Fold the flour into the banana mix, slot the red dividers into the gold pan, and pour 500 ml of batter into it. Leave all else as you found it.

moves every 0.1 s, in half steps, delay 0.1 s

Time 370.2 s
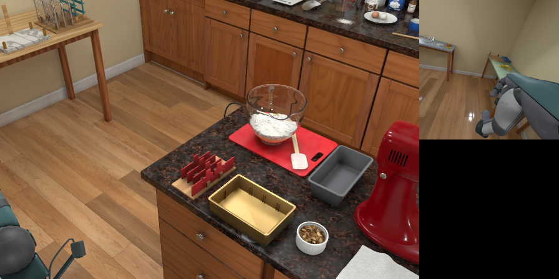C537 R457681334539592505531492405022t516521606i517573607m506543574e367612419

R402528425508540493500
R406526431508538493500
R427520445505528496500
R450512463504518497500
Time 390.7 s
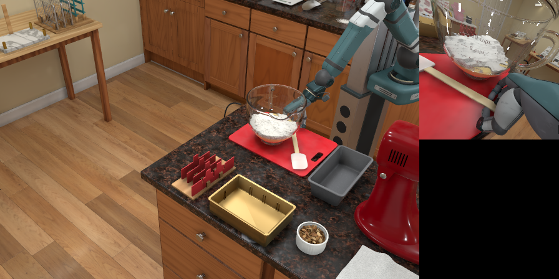C537 R587749603499593464400500502013t517525606i518563608m506543574e665631646

Ri500495500
Ri501495500
Ri501495500
Ri501495500
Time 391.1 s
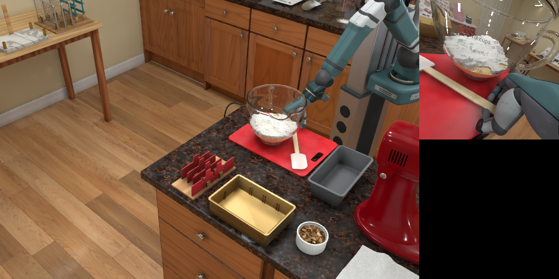C537 R587749603499593464400500502012t517524606i519558608m506543574e665631646

Ri500495500
Ri499500500
Rt500502500i500499499m500500499
Rt500504500i500498498m500500497
hold
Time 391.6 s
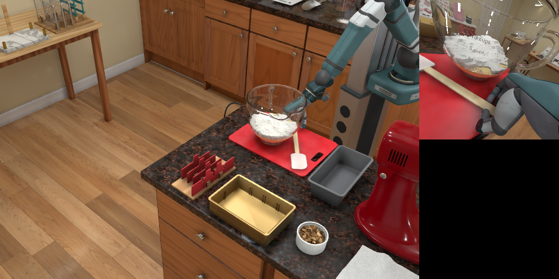C537 R587749603499593464400500502010t517524606i519555608m506543573e665631646

Ri501496499m500500497
Ri501496498m500500497
R500504500m500500497
Rm500500497
Rt499506498i501492496m500500497
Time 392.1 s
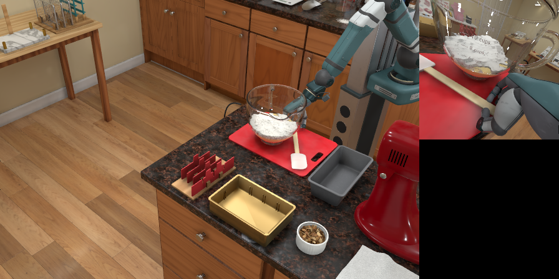C537 R587749603499593464400500502009t518526606i519555608m506543569e665631646

Rt500512495i502487491
Rt501516493i504483488m500501498
Ri504482487m500501498
Rm500501498
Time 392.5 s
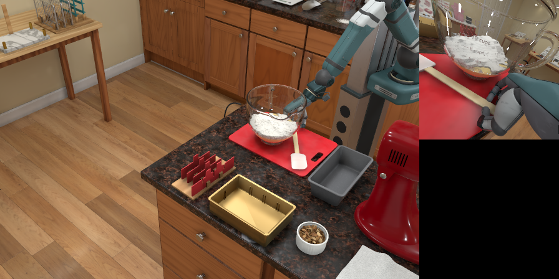C537 R587749603499593464400500502007t518528608i519557609m506544566e665631646

Rm500501498
Rm500501498
R497506501
R500502500
R502494501
R505486503
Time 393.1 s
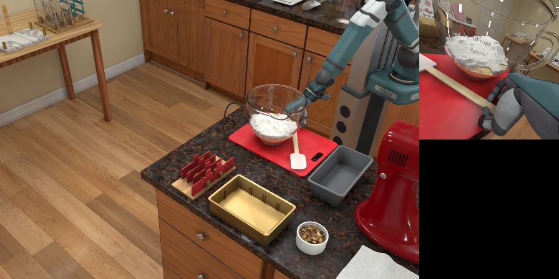C537 R587749603499593464400500502007t517529608i518558610m506545563e666631646

R512474507
R522464510t499509492i503484489m500500499
R526458510t499505494i503487492
R528456511t498503495i502488493
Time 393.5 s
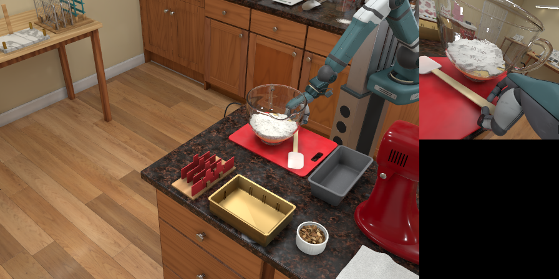C537 R591743604499593464400500502007t519529608i519558610m506545563e672626649

R525446512t498503495i502487492
R520432514t498503496i503488493
R515420513
R514414512
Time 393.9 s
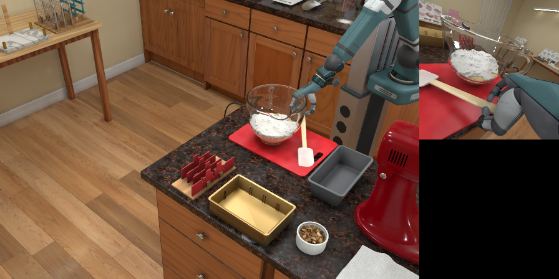C537 R595732607499593464400500502008t518528607i520557609m506545562e680621653

R514410512t500505496
R513410514500502500500t500504497i496490494
R512410511502498501500t501506496i497489493
R510410506507492504500t502507495i499486491
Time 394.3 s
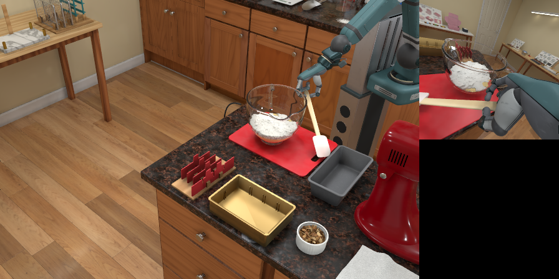C537 R598714610498593464400499503007t516529607i523556610m506545562e694615659

R507410499511484509500t501509494i503484489m500500501
R505416491517474514500t500507494
R503420486520468518500t500505495i503485490
R503424483521468519500t499507493i504484488
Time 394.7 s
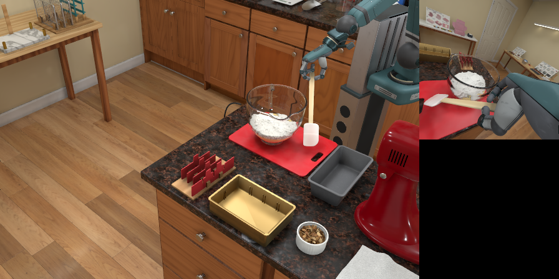C537 R599695611496596472401493492007t518530608i518558611m506545562e704612664

R503426483521468519500
R503426483520468521500
R504426481522468522500
R504426481522468522500
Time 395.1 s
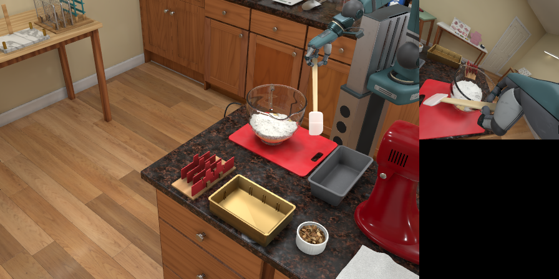C537 R599679608487598486407483467007t518530608i518558611m506545563e709612666

R503426483522470522500
R504428484522470522500
R504428484522470522500
R504428484522470522500t498507494i504483488
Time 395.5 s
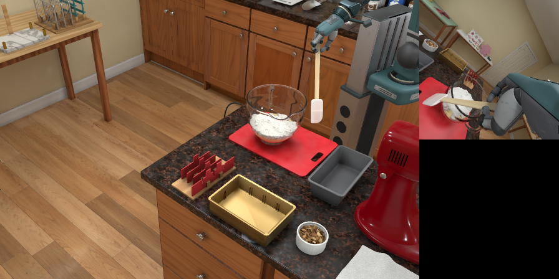C537 R599664605474596498421477443007t519530608i518558611m506545563e712612667

R504428484522472522500t498508493i504482486
R504428484523472524500t499510492i505480485
R498430483523472524500t499512491i505479483
R489434482522474522500
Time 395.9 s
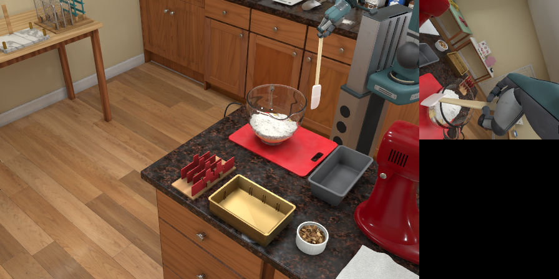C537 R599648603458590507439477424007t518530608i518558611m506545563e713612668

R469446478522478517500i505480484
R447462472523482513500
R425478470520486509500
R412490469518490505500
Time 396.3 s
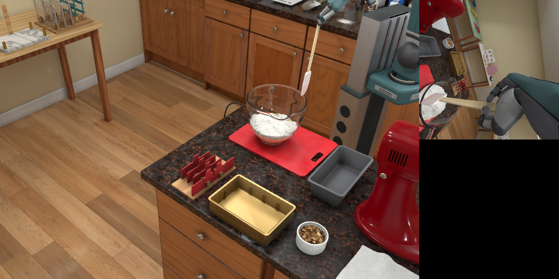C537 R593636599445582513455484412007t518530608i518558611m506545563e706612663

R406494468515492502500
R404494467515494502500
R409496470515494502500
R418496475512494502500
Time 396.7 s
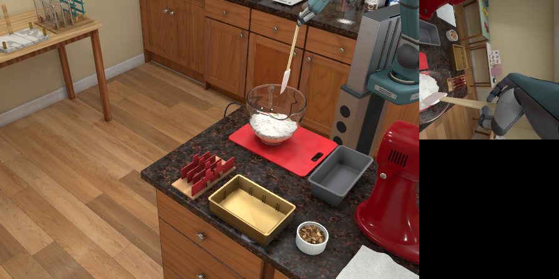C537 R573635592443580520461496408007t518530608i518558611m506545563e685619652

R437494481510494503500
R458496488506496501500
R478496494503498502500
hold
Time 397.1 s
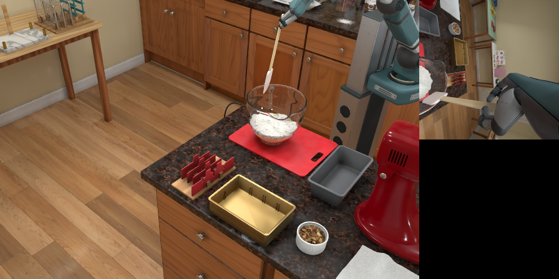C537 R559634588442578524465503406007t518530608i518558610m506545563e664634641

Rt498510492i504481486
Rt497506494i503484489m500500499
Rt497502496i503488492
R498504499i502487491
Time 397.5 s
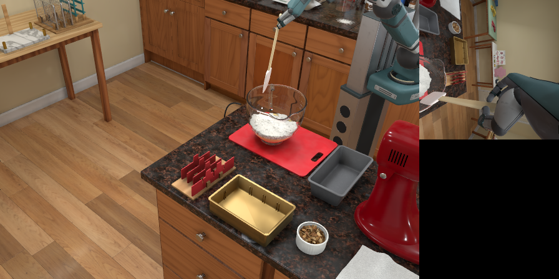C537 R559634588441577524465503406007t518530608i519558611m506545563e664634641

R499514502499502497500i500488492
R498532503498504495500i498490493
R497552505496508491500
R496566507495510488500
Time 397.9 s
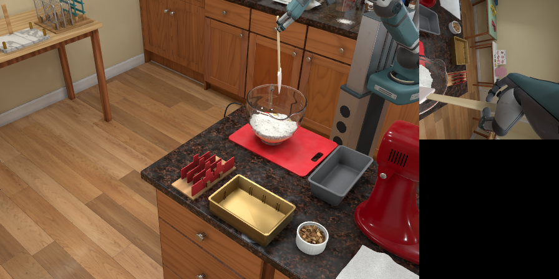C537 R558637588443579525464503407008t515528608i519556609m506545562e665633641

R498572508495510488500t500505495i502488493m500500501
R496572507497510489500t500504496i502489494
R496572507498510487500t500505495i501489493
R496562507497510489500t501504496i498491494
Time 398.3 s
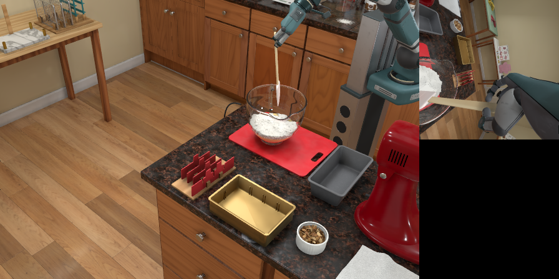C537 R558652590452584526458503409007t515528607i523555609m506545562e668630644

R496550507496510491500i502489493
R496538507497508494500t501505496i503488492
R495532509496508495500t500504497i501489493
R492530509496508495500
